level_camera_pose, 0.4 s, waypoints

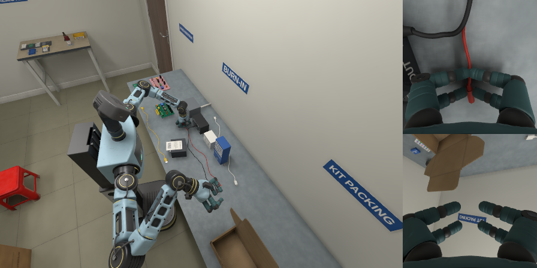R 97 753 262, 81 58 -9, 1 14 99, 25, tips 19 -20 109, 19 20 109, -19 20 109, -19 -20 109. L -126 1146 1004, 0 100 0, -89 0 -45, 0, tips 19 5 108, 19 -7 108, -19 -11 108, -19 11 108. Base. Camera 1146, 2 78 63, 100 -2 0
R524688316581558491501514599025t500500500i500500500m500500500r500500500 L468786501500600500411500455000t500500500i500500500m500500500r500500500 B500500500

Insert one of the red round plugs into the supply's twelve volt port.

R524688315581558491501514599025t500500499 L468772502500600500411500455000t500493496i500510493m500509494r500491494
